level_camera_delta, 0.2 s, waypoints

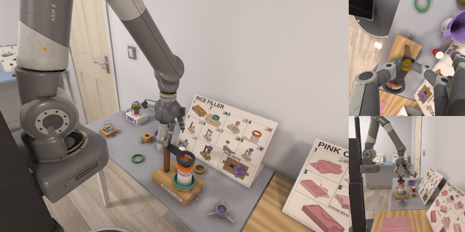R -14 448 601, 0 100 0, 34 0 94, 21, tips 0 -24 175, 30 103 173, 0 20 177, -30 107 170. Camera 654, 2 49 87, 100 -3 0

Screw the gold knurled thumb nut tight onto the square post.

R500499499500549500485t500508498i500494502m500488496r500494503
